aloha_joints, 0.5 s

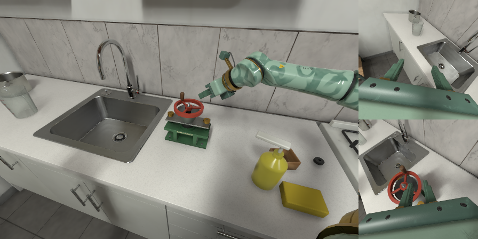R joints 103 77 -95 109 -121 53 12, 569 -378 1102, 73 18 -67, 23 -97 -1, 26. L joints 52 46 -25 129 67 -116 -96, 545 287 1170, 86 7 -50, 9 -100 1, 72. Torso joints 350. Base. Head -28 38. Camera 138 -40 1399, 70 -36 -62, -46 -89 0
[0.904, 0.796, -0.429, 2.258, 1.174, -2.025, -1.672, 0.65, 1.794, 1.347, -1.665, 1.896, -2.112, 0.917, 0.213, 0.23, 0.350, 0.000, 0.000, 0.000, -0.482, 0.665]

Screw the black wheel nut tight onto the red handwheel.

[0.904, 0.796, -0.429, 2.258, 1.173, -2.025, -1.672, 0.65, 1.825, 1.492, -1.646, 1.924, -2.000, 1.086, -0.012, 0.50, 0.350, 0.000, 0.000, 0.000, -0.482, 0.665]
